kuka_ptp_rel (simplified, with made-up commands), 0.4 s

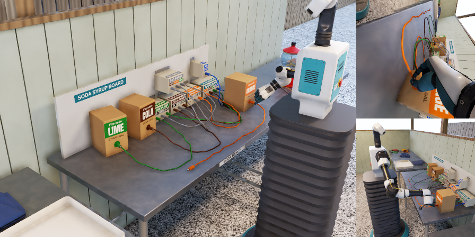R joints -3 53 83 102 -55 -124, 434 -450 61, 64 -5 -77, 8 100 0, 0, tips 16 39 124, 16 57 125, 6 45 62, -10 42 56, -22 42 51. Torso joints 433. Base. Camera -430 1680 1053, 50 -74 -44, -82 -57 1

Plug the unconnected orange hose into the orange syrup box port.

PTP_REL {A1 14.82, A2 -8.04, A3 -11.90, A4 -9.88, A5 -9.50, A6 -0.91}
GRIP(0.5)
SET_ring({ring_x 0.2, ring_y 0.8, ring_z -0.9})
SET_base({forward -1.2, left 0.1, turn_left -0.19})
